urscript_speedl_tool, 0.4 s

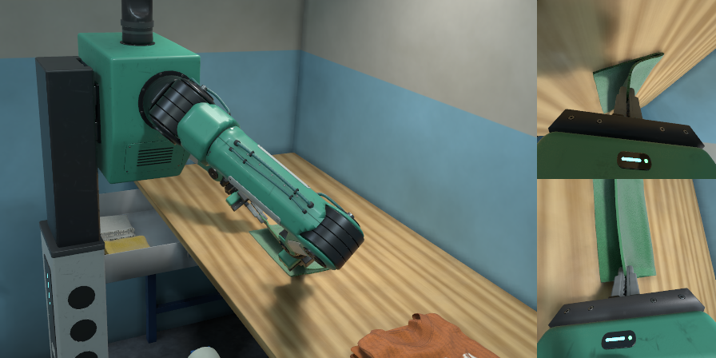R 147 849 1518, 15 70 70, 73 -56 40, 3. L 34 842 1761, 67 67 -31, 74 -56 38, 3. Base. Camera 1696, 2 37 93, 100 -6 0

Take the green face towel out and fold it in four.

speedl(in_tool([-0.007, -0.036, 0.006, -0.05, 0.00, -0.04]), a=5) # right
rq_move(252) # right
speedl(in_tool([0.010, -0.035, 0.008, -0.04, 0.00, 0.03]), a=5) # left
rq_move(255) # left
set_base([0.000, 0.000, 0.000])
